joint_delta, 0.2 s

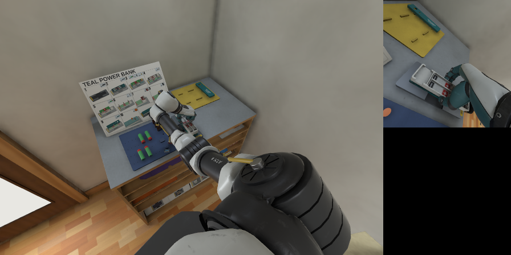R joints 37 16 49 -25 -91 94, 506 -486 877, -1 0 -100, -24 -97 0, 40, tips 15 18 124, 24 73 125, 6 73 125, -10 43 56, -22 41 51. Torso joints 422. Base. Head -46 48. Camera 50 -61 1523, 46 -48 -75, -71 -70 0

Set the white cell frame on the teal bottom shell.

R496501496499513502485t503531491i498484496m500485495r500500500l500500500 B500500500
